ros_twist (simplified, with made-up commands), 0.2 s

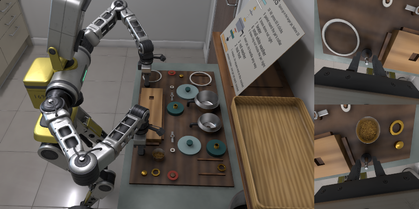R 367 -224 903, 0 0 -100, 0 -100 0, 34. L 366 228 902, 0 0 -100, 0 -100 0, 34. Base. Camera 453 -953 1880, -2 71 -70, 100 3 1

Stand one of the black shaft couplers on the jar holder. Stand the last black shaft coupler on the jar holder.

right_twist: {linear: {x: 0.000, y: 0.000, z: -0.016}, angular: {x: 0.00, y: 0.00, z: 0.00}}
right_gripper: {position: 0.034}
left_twist: {linear: {x: 0.001, y: 0.000, z: -0.016}, angular: {x: 0.00, y: 0.00, z: 0.00}}
left_gripper: {position: 0.034}
cmd_vel: {linear: {x: 0.000, y: 0.000}, angular: {z: 0.00}}
